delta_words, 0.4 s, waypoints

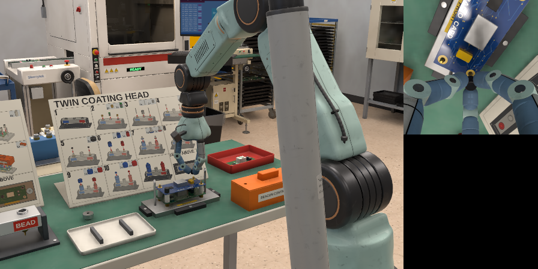R -24 451 1172, 0 100 -1, -54 1 84, 8, tips 0 -12 146, 11 6 147, -11 6 147. Base. Camera 1394, 0 29 96, 100 0 0

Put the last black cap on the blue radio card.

R down 2 near 1 tipaway 0 close 8t500506497i491495495m509495495 B500500500
